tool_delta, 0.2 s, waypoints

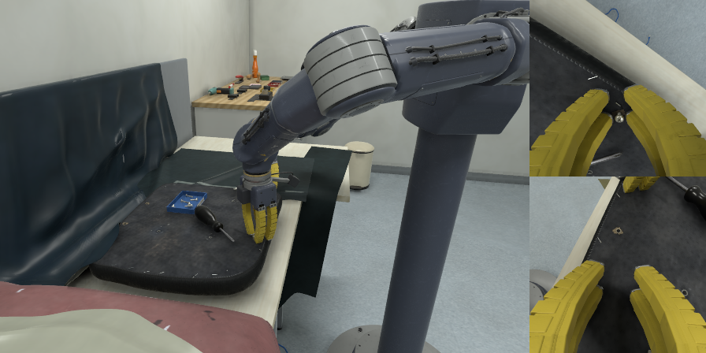R -3 468 954, 2 64 -77, -100 -2 -4, 31. L -7 482 759, 4 100 3, 48 0 -88, 15. Camera 563, 0 39 92, 100 -1 0

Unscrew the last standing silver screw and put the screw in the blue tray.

R496499504501500501499 L500507501497500551485
